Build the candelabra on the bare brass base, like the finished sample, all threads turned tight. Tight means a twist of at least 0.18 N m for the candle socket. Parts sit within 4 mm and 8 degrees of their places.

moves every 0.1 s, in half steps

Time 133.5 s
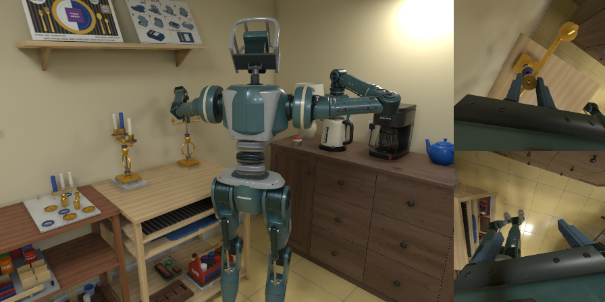C516 R634575627501600499594499465110e662545563 L430600762512597521587500450027e433566678

L502508499
L502510499
L500508500
hold
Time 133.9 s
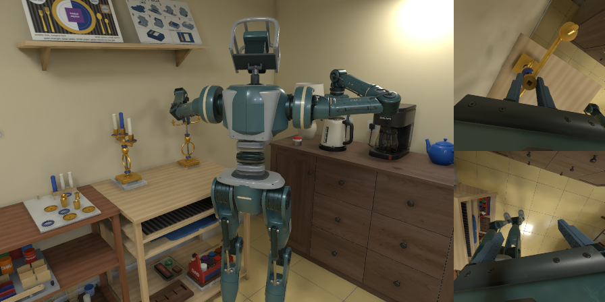C516 R634575627501600499594499465110e662545563 L430602762513597522587500450027e432567678

hold
hold
L500506500
L500514500
L500520500
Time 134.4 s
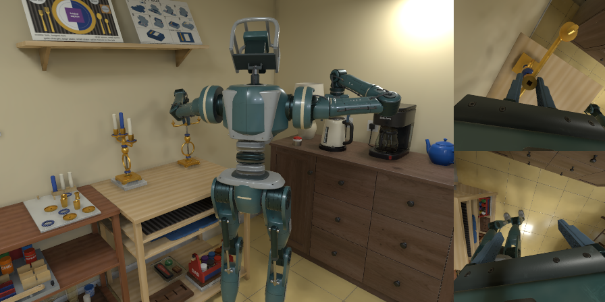C516 R634575627501600499594499465110e662545563 L430605762512597522587500450027e432568678

L500520500
L500524500
L499532498
L500542500
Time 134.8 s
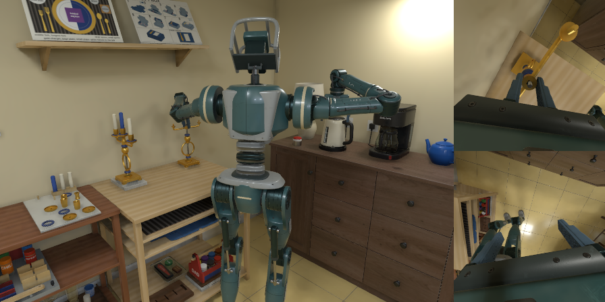C516 R634575627501600499594499465110e662545563 L430611762512597522587500450027e432570677

L500548500
L500540500
L500526500
L500510500
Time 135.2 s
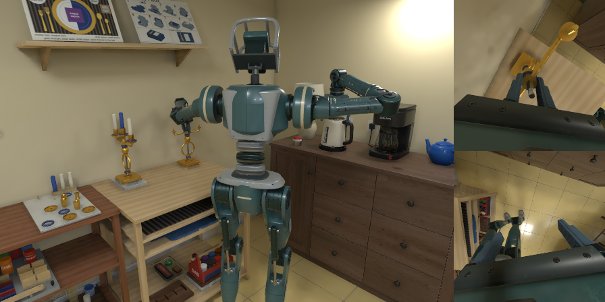C516 R634575627501600499594499465110e662545563 L430618762513597522587500450027e432573676

hold
hold
L500502500500500500512
hold
hold
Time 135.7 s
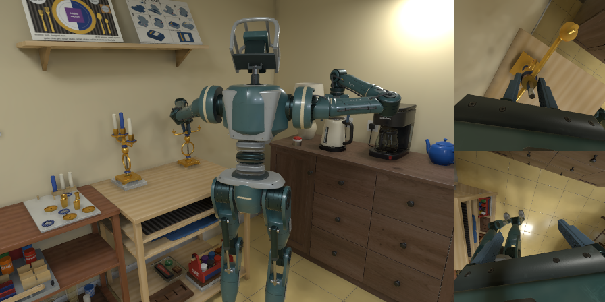C516 R634575627501600499594499465110e662545563 L430619762512597522587500450038e432573676

hold
L500490500
L500470500
L500446500
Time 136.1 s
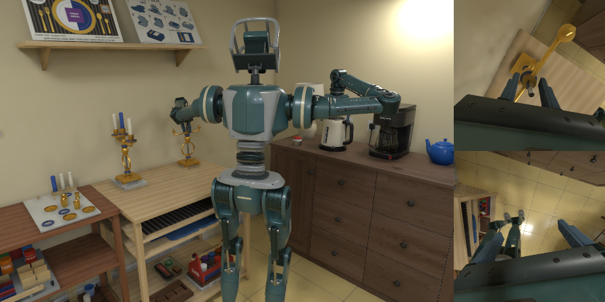C516 R634575627501600499594499465110e662545563 L430616762513597522587500450039e432572676

L499428498
L505420493e497480504
L514424484
L529440469
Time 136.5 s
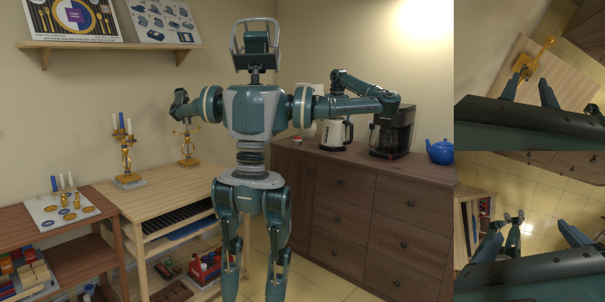C516 R634575627501600499594499465110e662545563 L431600761512597522587500450039e431568677

L547464448
L561484432
L568496424
L571500420
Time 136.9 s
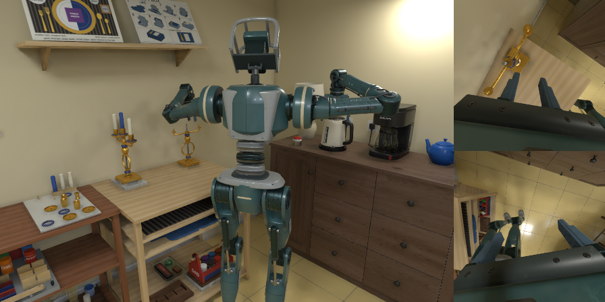C516 R634575627501600499594499465110e662545563 L443595748512597523587501450039e422570667

L573502419
L570502423e473502462
L568502426e481500472
L556502439
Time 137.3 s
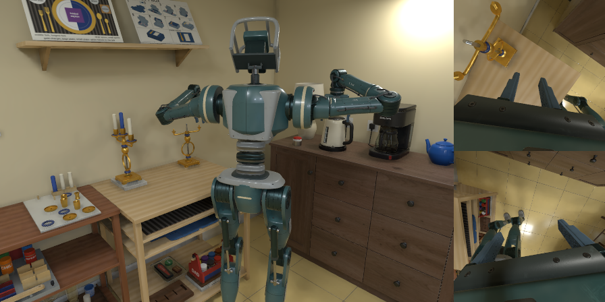C516 R634574627501600499594499465110e662544563 L456595734512597523587501450039e416570659

L540502456
L525502474
L510502488
hold
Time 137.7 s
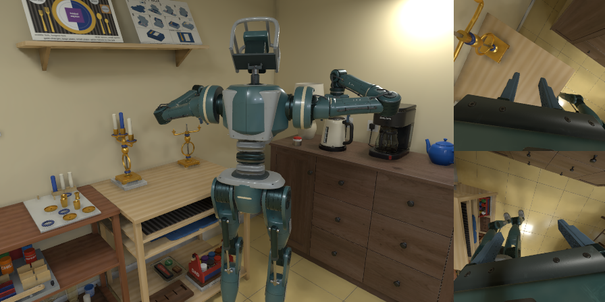C516 R634575627501600499594499465110e662545563 L464595725512597522587501450039e414569657

hold
hold
B499501501
B494503505
B486507513
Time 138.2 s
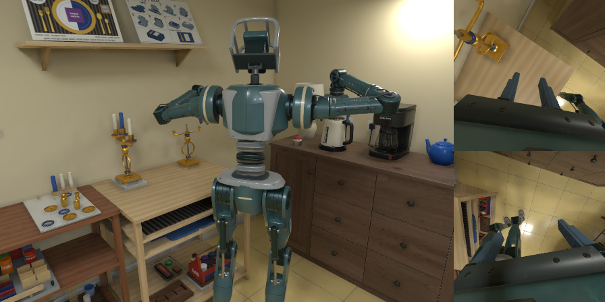C516 R634575627501600499594499465110e661545563 L463595725512597522587500450039e413569656

B476511524
B465515534
B456519542
B449523548
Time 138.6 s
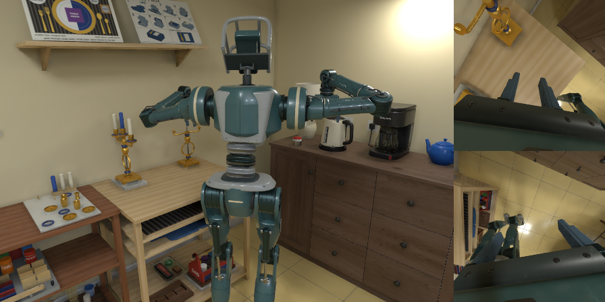C516 R621575627501600499596499472110e653545565 L444595711510597523590500457039e397569635

B444525553
B440526557
B438526560
B438526560
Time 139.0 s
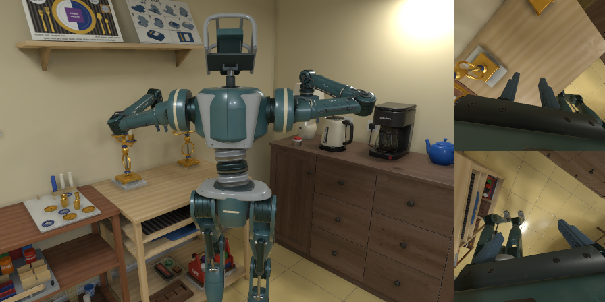C516 R592575620501600499600499490110e636545565 L402595670506597524597500475039e373569592

L502500499 B440526558
B443525555
B448522550
B455519543
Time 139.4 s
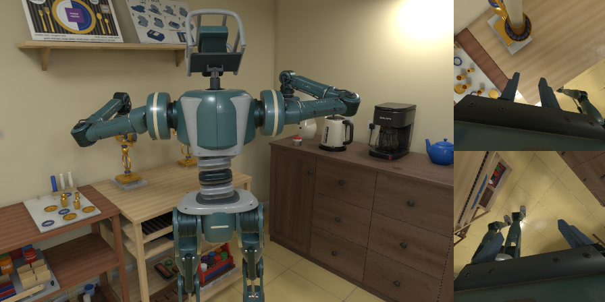C516 R568574610501600500600499507110e621545563 L372595629502597525600500491039e356569546

B464516535
B473513526
B483508517
hold
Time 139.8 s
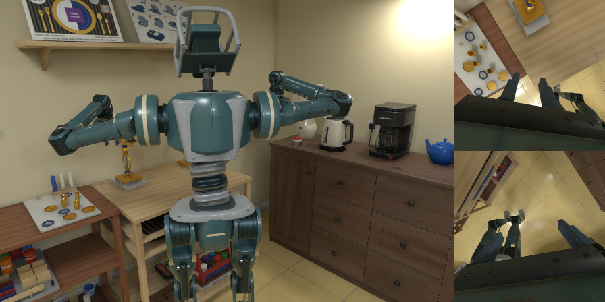C516 R557574604501600500599499515110e613545561 L361595607500597526600500499039e351569522

hold
hold
hold
hold
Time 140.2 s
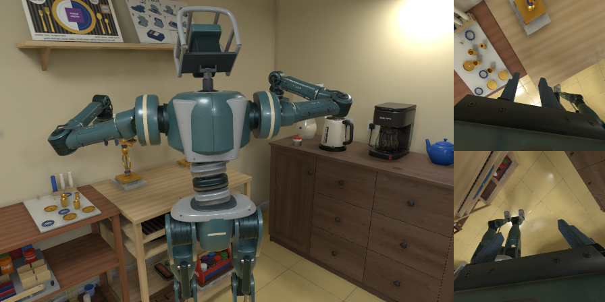C516 R557575604501600500599499515110e613545562 L361595606500597525600500499039e351569522

hold
hold
L485512506504496503500
L464528510508490503500
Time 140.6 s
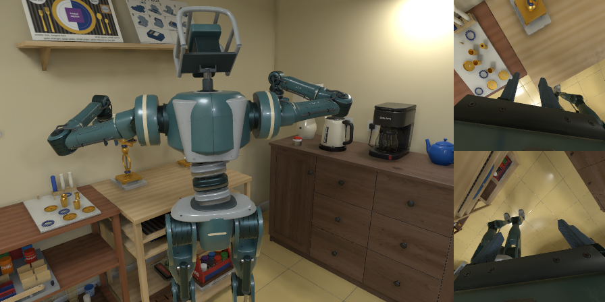C516 R557575604501600500599499515110e613545561 L359596606499597526600501500039e351569522

L440544515515482503500
L423556522519478506500
L414564525522476507500
L410566527522474507500
